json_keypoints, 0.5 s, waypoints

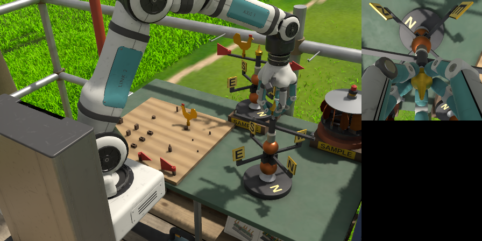R 538 -244 292, 0 0 -100, 71 71 0, 23, tips 0 -19 147, 18 -6 147, 11 16 147, -12 16 147, -18 -6 147. Base. Camera -421 -590 901, 68 49 -54, 56 -83 -5
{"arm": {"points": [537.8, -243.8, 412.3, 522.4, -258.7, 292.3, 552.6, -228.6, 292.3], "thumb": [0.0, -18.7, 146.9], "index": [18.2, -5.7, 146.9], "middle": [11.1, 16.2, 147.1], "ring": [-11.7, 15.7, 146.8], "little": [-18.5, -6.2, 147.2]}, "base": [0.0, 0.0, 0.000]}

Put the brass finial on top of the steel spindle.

{"arm": {"points": [537.4, -244.6, 409.0, 527.3, -254.2, 289.1, 546.8, -234.7, 289.0], "thumb": [0.0, -11.6, 143.5], "index": [7.5, -2.2, 142.0], "middle": [4.8, 5.7, 141.6], "ring": [-5.3, 6.1, 141.4], "little": [-6.6, -2.3, 140.9]}, "base": [0.6, 0.4, 0.000]}
